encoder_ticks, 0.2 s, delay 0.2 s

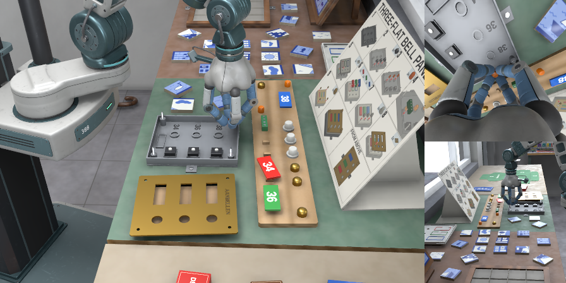R joints -46 54 12 115 0 53 -40, 513 76 56, 1 0 -100, 84 54 1, 10, tips 0 -15 156, 15 0 157, 0 14 157, -14 0 157. Torso joints 501. Base. Camera 851 -860 725, -31 74 -59, 93 36 -3
1520,2664,2185,3355,2045,2648,1592,10,0,-15,156,15,0,157,0,14,157,-14,0,157,501,0,0,2048

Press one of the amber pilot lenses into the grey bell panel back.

1508,2696,2165,3442,2048,2586,1569,0,0,-5,151,-3,0,147,0,-3,147,3,0,147,501,0,0,2048
